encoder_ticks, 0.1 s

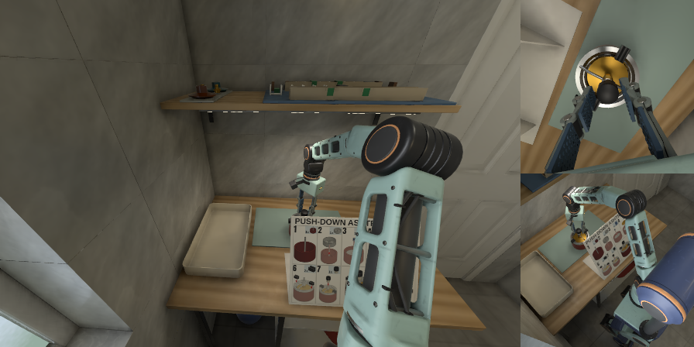R joints 33 36 31 89 -20 60 -122, 557 -114 151, 0 0 -100, 82 57 0, 41. Torso joints 329. Base. Camera 10 128 689, 85 -7 -52, -8 -100 0
2428,2461,2397,3061,1816,2735,654,41,329,0,0,2048

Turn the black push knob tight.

2477,2482,2473,3061,1761,2749,386,41,329,0,0,2048
